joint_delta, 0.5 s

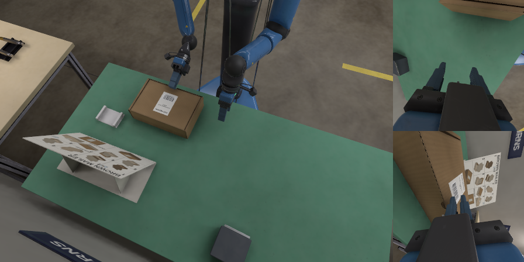R joints -34 -34 101 -88 -32 11, 381 -155 912, 94 0 -34, 34 -1 94, 12. L joints -16 -6 115 -5 -90 -75, 456 130 960, 34 0 -94, -94 0 -34, 61. Torso joints 802. Base. Camera 943 264 1850, -37 -21 -90, -39 92 -5

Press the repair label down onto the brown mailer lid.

R589531575944500027488 B500500500
